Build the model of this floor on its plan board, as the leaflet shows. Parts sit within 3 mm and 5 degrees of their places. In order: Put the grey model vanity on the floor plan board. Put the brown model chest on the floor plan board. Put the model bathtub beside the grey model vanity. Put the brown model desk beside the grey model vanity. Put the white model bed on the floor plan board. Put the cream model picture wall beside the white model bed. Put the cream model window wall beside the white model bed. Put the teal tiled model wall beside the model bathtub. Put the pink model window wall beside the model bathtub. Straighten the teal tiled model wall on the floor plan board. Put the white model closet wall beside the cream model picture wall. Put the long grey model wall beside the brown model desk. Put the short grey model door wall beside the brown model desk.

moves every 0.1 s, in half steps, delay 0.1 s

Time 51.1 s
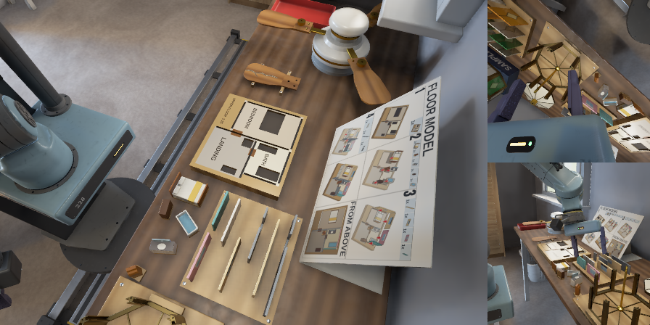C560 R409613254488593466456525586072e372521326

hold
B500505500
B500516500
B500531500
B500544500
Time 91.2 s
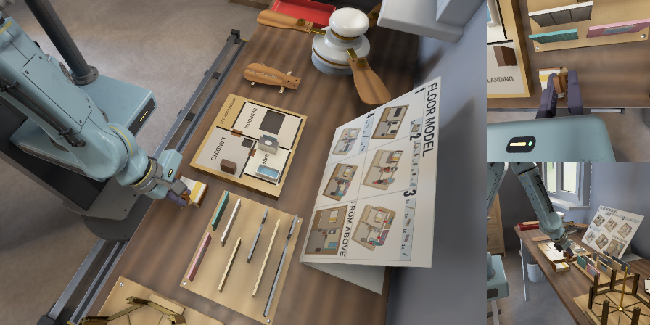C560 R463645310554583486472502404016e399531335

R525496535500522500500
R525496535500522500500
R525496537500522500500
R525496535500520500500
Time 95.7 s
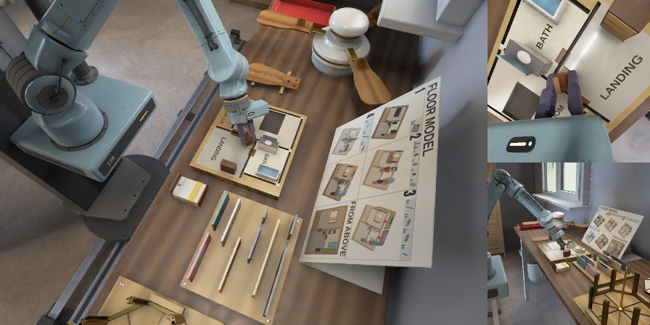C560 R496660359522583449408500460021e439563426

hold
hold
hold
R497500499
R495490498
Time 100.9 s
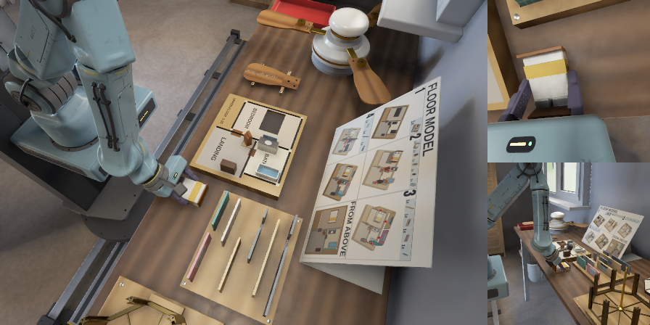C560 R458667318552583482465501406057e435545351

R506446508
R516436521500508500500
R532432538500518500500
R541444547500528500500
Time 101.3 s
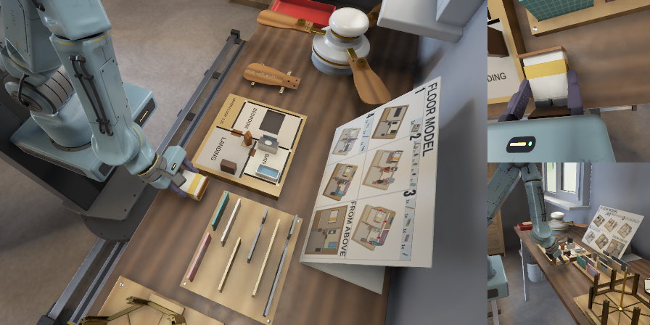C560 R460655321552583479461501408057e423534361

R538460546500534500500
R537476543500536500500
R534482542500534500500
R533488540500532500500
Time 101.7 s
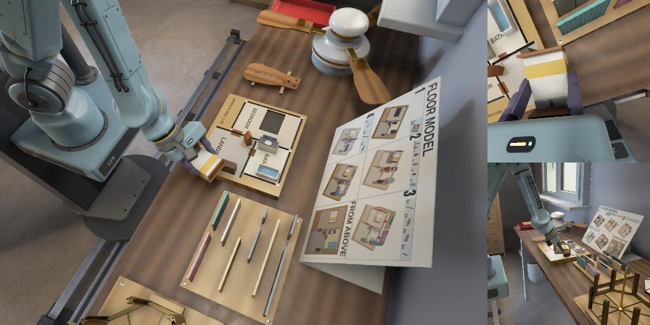C560 R468647330546583469442501418057e421532374

R532490538500532500500
R533492540500534500500
R532492542500534500500
R536492545498536501500
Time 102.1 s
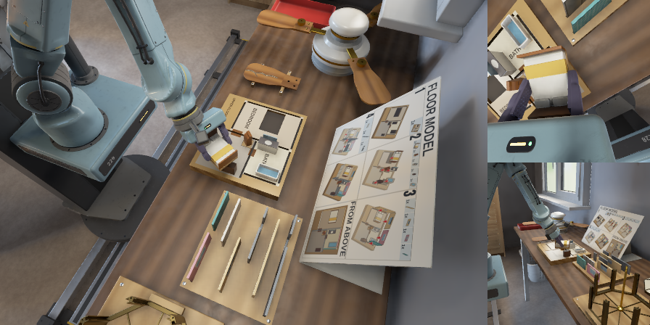C560 R475645338536584459424501435057e424535393

R537492547498538501500
R537494549500538500500e516560604
R537494547500536500500
R538492546500536500500
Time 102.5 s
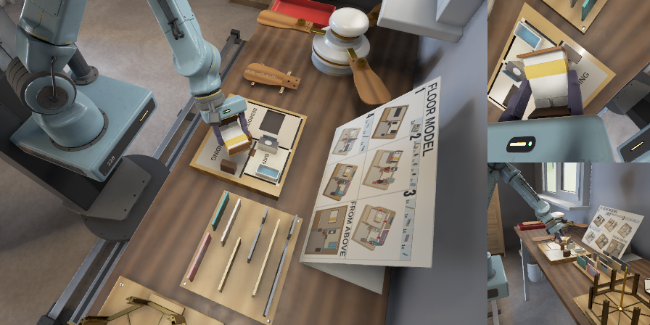C560 R484643350522584449407501462057e428549420

R537492547500538500500
R535494548500538500500
R536496550500538500500
R537496549498538501500e524564539
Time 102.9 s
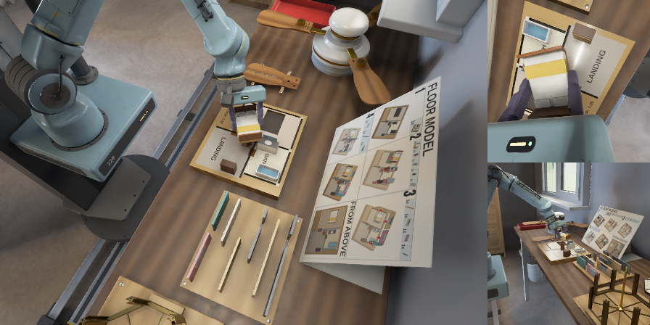C560 R492642360507583445401501490057e432562433

R537498547498538501500e527562530
R536502550500538500500e531560519
R537510549500538500500
R539518553500536500500
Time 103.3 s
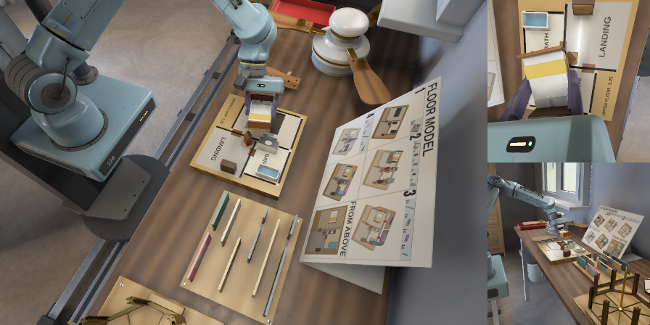C560 R500642371491583445402501518057e439576437

R539538553500528500500
R537554549500520500500
R526558532e525554502
R510550513502502499500e515538504
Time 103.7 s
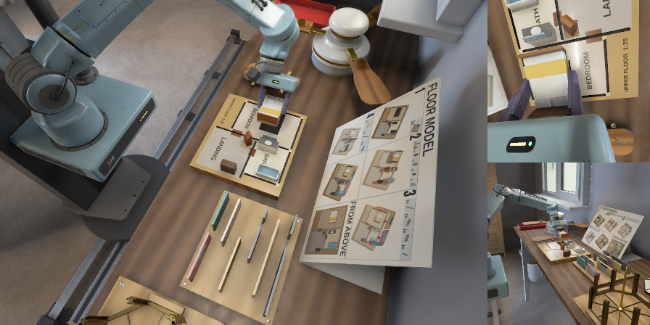C560 R509651382480583447407501536057e446588437

R502538504e507526506
R500528500
R500514500
hold
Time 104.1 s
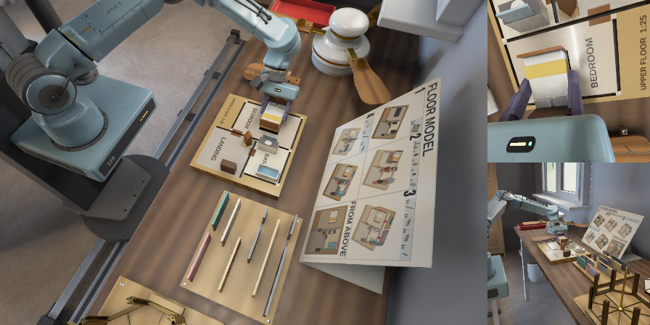C560 R509659382480583448407501537057e447592438

hold
hold
R500502500
R500504500
R500508500498498501500
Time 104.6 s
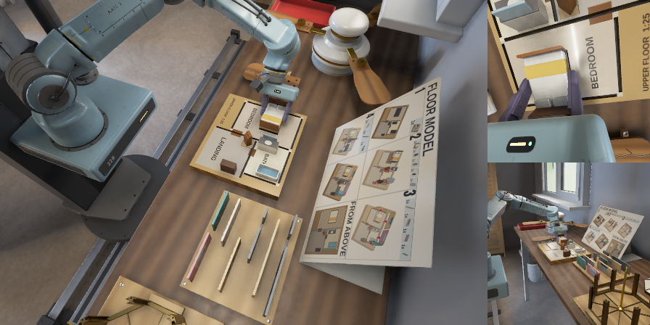C560 R509659382480583448407501536057e447592438

R500510500
R500510500
R500510500
R500510500
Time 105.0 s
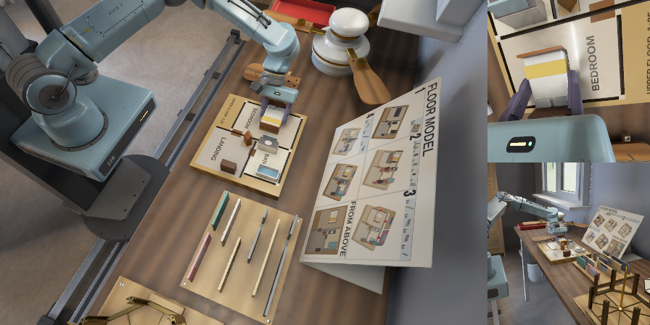C560 R509661382480583447407501536057e447593438

R500510500
R500506500
hold
hold
R500500500
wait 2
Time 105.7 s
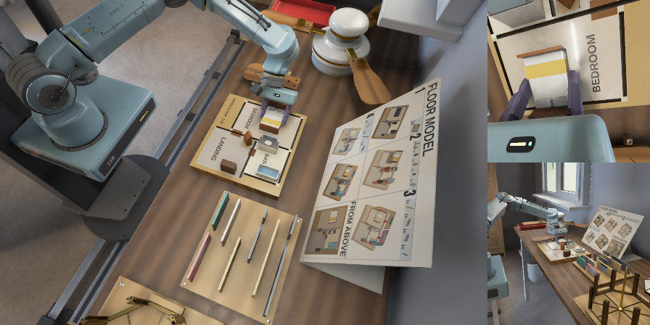C560 R509663382480583447407501536057e448594438

hold
R500500500500500500510
R500500500500500500505
hold
hold
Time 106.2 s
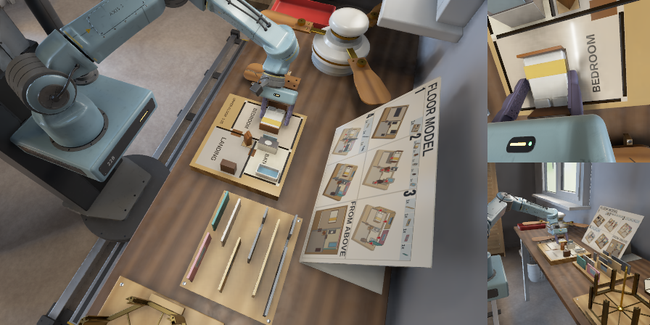C560 R509663382480583447407501536062e448594438

hold
R498502501
R496498502
R496484502
R497464499
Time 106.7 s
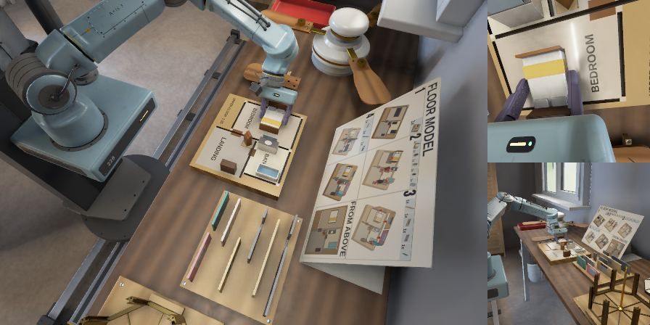C560 R509662383480583447407501536062e447594439

R499442498
R501432487e494460487
R501440453e507462473
R502460418501500502460e518472461
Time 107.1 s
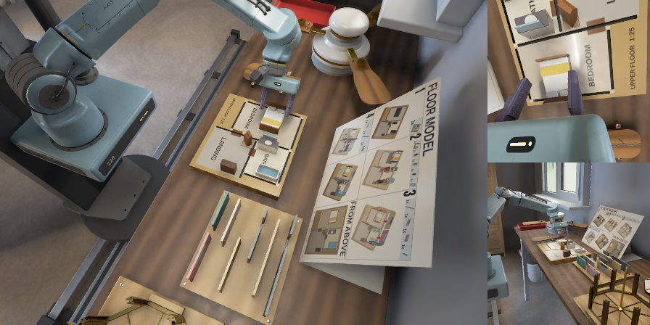C560 R509650380481583447406501535062e446587437

R502478396501500502460e530486454
R501490390498502501460
R500498388497500499463
R501500385498500501500
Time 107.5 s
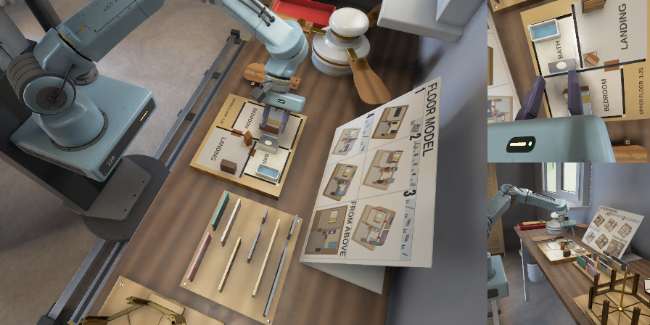C560 R509646355480582447407500536023e453582424

R501500390498500501500e535502441
R503498389496500500500e535508441
R502498387e534508434
R502500387498500501500e532506429
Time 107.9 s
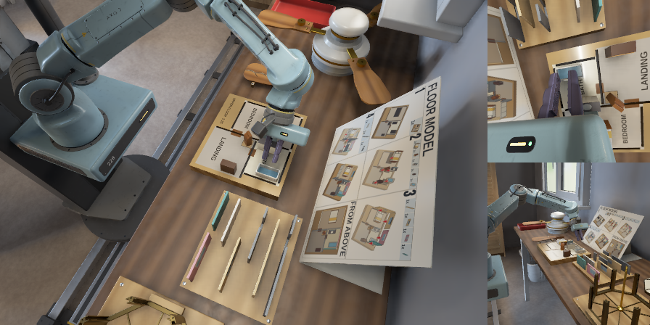C560 R509645331479581445407500536014e460583410

R502502387498500501500e530508425
R501502390e528510421
R502502387496500502500
R502504392
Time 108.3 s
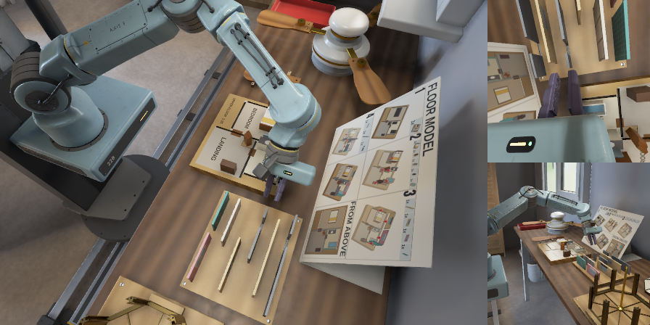C560 R509646309478581445407500536014e465584397

R501512405
R500518423499500498500
R501526458
R501526487e507522492
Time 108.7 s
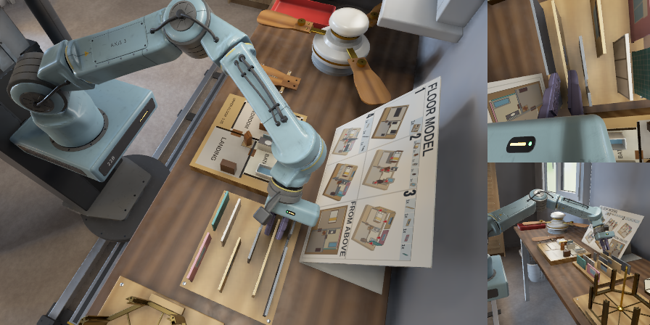C560 R509650290478580444407500537014e469589379

R501514497
R500504500
hold
hold
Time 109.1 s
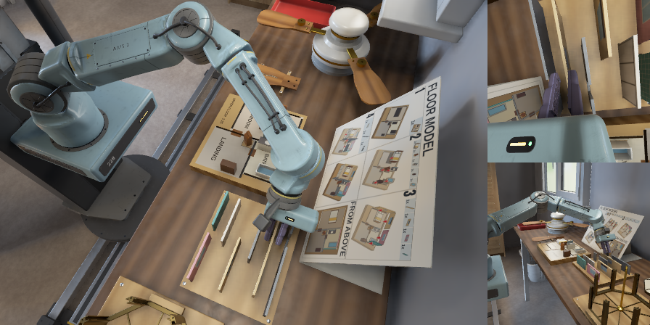C560 R509652289478580444407501537014e470591379

R500512500
R500524500
R502532499
R504530498
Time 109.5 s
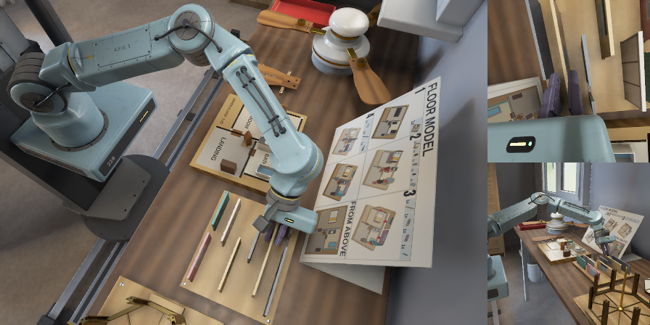C560 R509656289478580444407500537014e470593379

R504524498
R504516498
hold
hold
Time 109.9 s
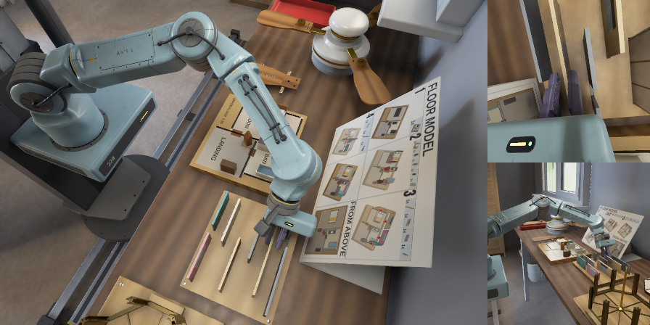C560 R510660289478580444407501537014e471595378

R501500502500498500486
hold
hold
hold
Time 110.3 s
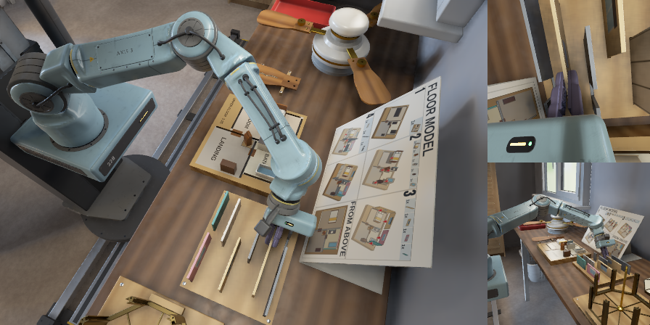C560 R510660289479580444407501536004e471595378

R500498500
R500486500
R500472500
R501454502
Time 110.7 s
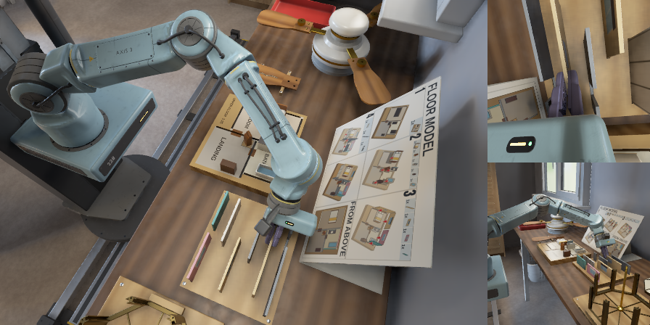C560 R510658289479580444407501536004e471594378

R500440509e492470510
R498432534498496501500
R497436563498488501500
R500450577500476500500
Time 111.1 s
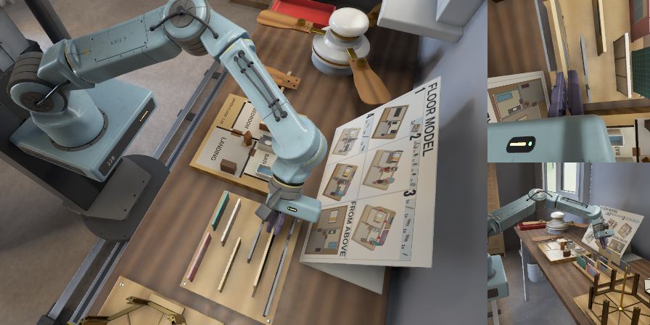C560 R510643297481579442405501532004e467584386

R500468577500468500500
R501482574500464500500e461452568
R501488574500462500500e458456563
R502492572500464500500
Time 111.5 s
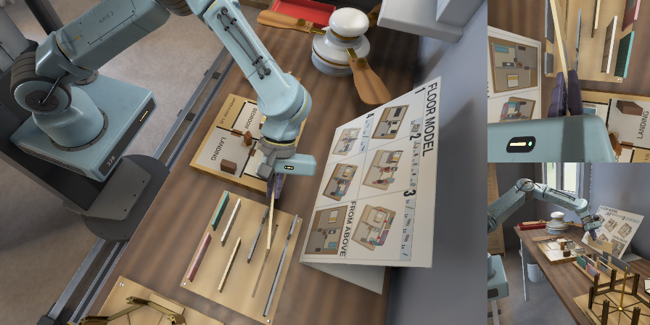C560 R510638311495580440400501509004e460575397

R502494572500464500500
R503494575500462500500
R501494574500464500500
R501496574501464502500
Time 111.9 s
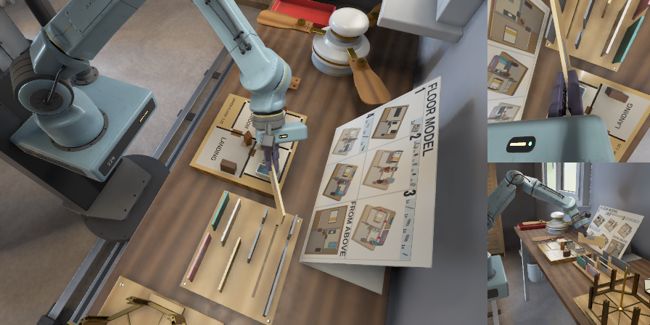C560 R511637327512579440402501481004e451565408

R501496574501462502500e454460525
R502494573500462500500e454462521
R501494574502464499500e456462513
R501496574502464499500
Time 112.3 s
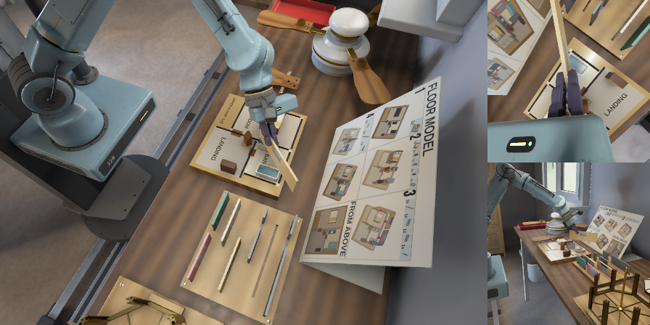C560 R511635346530580447413501451004e438554414

R501496574500464500500
R501494576500462500500
R501494576500462500500
R501496574500464500500
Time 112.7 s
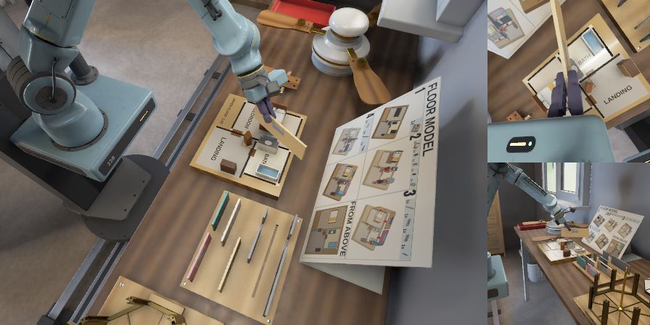C560 R511634360542580456427501432004e432548414

R500496577500464500500
R498498578500462500500
R499498581500462500500
R499506590501468502500
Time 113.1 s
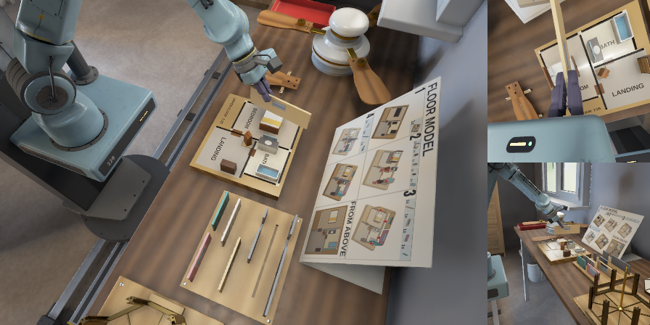C560 R511634379554579471452500412004e423541412

R499516595503474501500
R500542572502484499500
R498566540
R500568515
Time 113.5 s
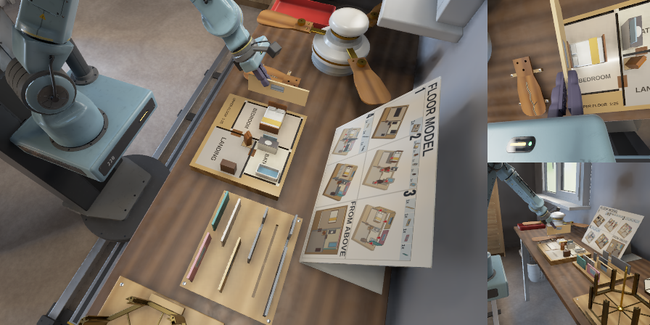C560 R511640394556580479464501407004e423542415

R499554503
R499538498
R500526500
R500514500
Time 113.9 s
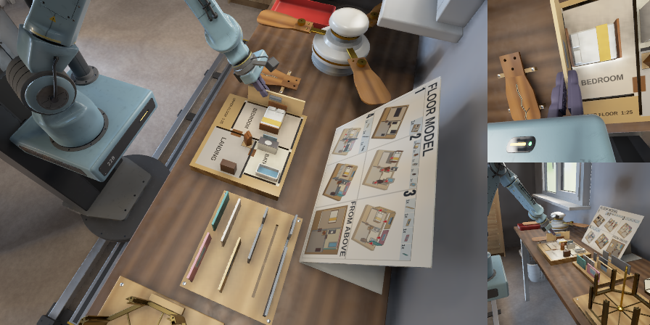C560 R511651395556580479463501407004e430549419

R499504498
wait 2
R500500500
R500502500
R501504502
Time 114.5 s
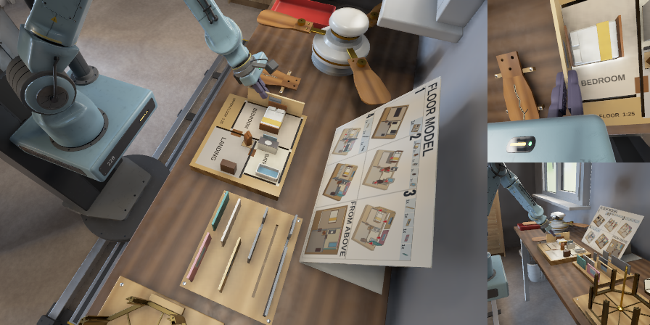C560 R511652395556580479463501407004e430550419

R501506502
R498508501
R500510500
R500510500
